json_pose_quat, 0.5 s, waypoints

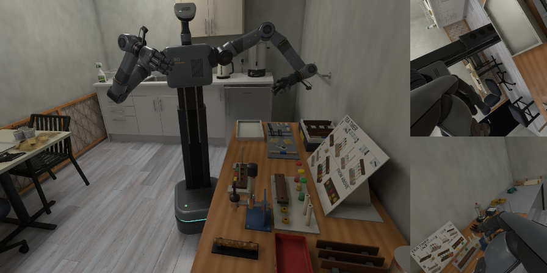R 513 -101 547, -6 83 -55, 100 6 -2, 96, tips 17 -13 122, 29 106 123, 6 107 125, -18 107 121. L 331 484 329, 65 -70 -31, 76 62 19, 25, tips 17 -26 124, 25 -67 125, 6 -67 125, -13 -40 67. Base. Camera 1582 -60 662, -91 8 -41, 11 99 -6
{"right": {"position": [0.513, -0.101, 0.547], "rotation": [0.351, -0.608, -0.638, -0.318], "gripper": 0.096, "thumb": [0.017, -0.013, 0.122], "index": [0.029, 0.106, 0.123], "middle": [0.006, 0.107, 0.125], "ring": [-0.018, 0.107, 0.121]}, "left": {"position": [0.331, 0.484, 0.329], "rotation": [0.560, 0.397, 0.704, -0.178], "gripper": 0.025, "thumb": [0.017, -0.026, 0.124], "index": [0.025, -0.067, 0.125], "middle": [0.006, -0.067, 0.125], "ring": [-0.013, -0.040, 0.067]}, "base": [0.000, 0.000, 0.000]}

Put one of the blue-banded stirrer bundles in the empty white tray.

{"right": {"position": [0.512, -0.101, 0.548]}, "left": {"position": [0.205, 0.585, 0.300], "rotation": [0.297, 0.187, 0.930, -0.113], "gripper": 0.024, "index": [0.025, -0.068, 0.125]}}
